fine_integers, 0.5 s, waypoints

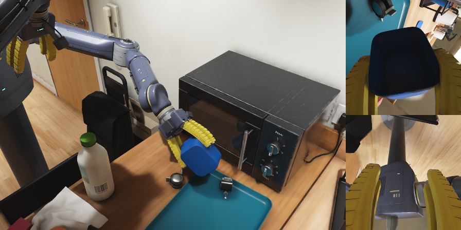R 353 -186 1360, -40 14 -91, -44 -90 5, 76. L 826 -187 1071, 71 -52 -48, 61 11 78, 90. Camera 861 -839 1738, -14 78 -62, 99 17 -1
35271,-18567,136049,-29421,6996,6618,7565,82644,-18716,107140,15886,13473,2893,9026

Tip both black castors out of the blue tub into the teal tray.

43009,-17391,130078,-24606,13969,11840,6790,77540,-13424,107377,19462,8553,7134,8570
